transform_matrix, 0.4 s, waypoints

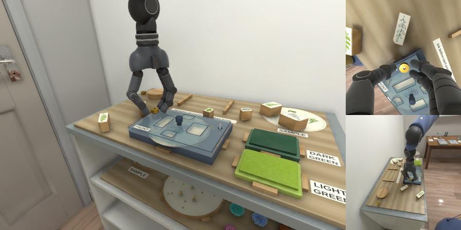R 673 -229 72, -1 0 -100, 90 -45 -1, 32, tips 0 -28 176, 15 26 178, -15 27 178. Camera 321 -587 276, 70 57 -43, 61 -79 -5
matrix: 0.446 0.895 -0.007 0.673 0.895 -0.446 0.000 -0.229 -0.003 -0.006 -1.000 0.072; gripper: 0.032; thumb: 0.000 -0.028 0.176; index: 0.015 0.026 0.178; middle: -0.015 0.027 0.178

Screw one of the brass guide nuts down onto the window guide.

matrix: 0.448 0.894 -0.008 0.673 0.894 -0.448 0.001 -0.230 -0.002 -0.008 -1.000 0.070; gripper: 0.016; thumb: 0.000 -0.018 0.177; index: 0.015 0.021 0.178; middle: -0.015 0.021 0.178
